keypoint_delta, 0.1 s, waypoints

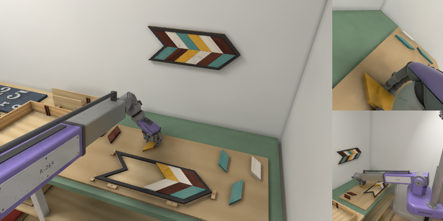R -47 747 930, 0 100 -1, 94 0 -33, 32, tips 15 23 122, 23 70 123, 6 70 123, -8 31 75, -18 32 68. Base. Camera 775, 1 53 85, 100 -2 0

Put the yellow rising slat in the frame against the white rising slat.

R500487495515500497486500507t502523493i499488497m499487495r500499496l502500496 B500501500
